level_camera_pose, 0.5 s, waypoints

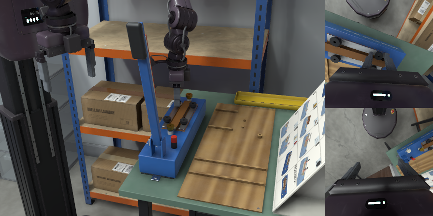R -232 352 843, 0 100 0, 72 0 69, 110. L 33 589 1188, 0 100 0, 5 0 100, 33. Base. Camera 676, -1 46 89, 100 3 0
R442588461500600500572500569110 L508647547500600500505500600033 B500500500

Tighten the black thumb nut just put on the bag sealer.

L508647547500600500486500599013
